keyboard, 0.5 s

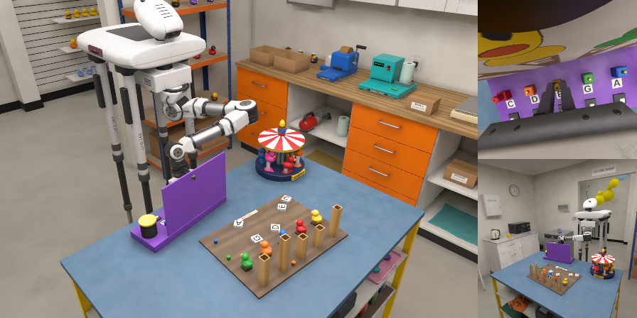R -200 923 1196, 21 96 -17, -63 0 -78, 13. Base. Camera 1846, 0 52 86, 100 0 0

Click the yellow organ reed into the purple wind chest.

> f11 x13
